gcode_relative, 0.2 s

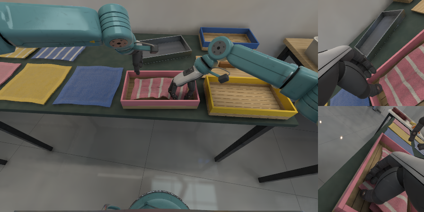R 530 -90 36, -15 0 -99, 4 100 -1, 24, tips 15 27 124, 21 66 125, 4 66 125. L 603 80 128, 0 0 -100, -100 1 0, 26, tips 15 -26 124, 21 -67 125, 4 -67 125. Base. Head 0 55. Camera 184 0 469, 57 0 -82, 0 -100 0

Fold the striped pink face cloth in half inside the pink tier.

T1 G91 G1 X0.0 Y0.0 Z-1.0 A0.0 B0.0 C0.0 S24.4
T2 G91 G1 X0.0 Y0.0 Z0.0 A0.0 B0.0 C0.0 S26.3
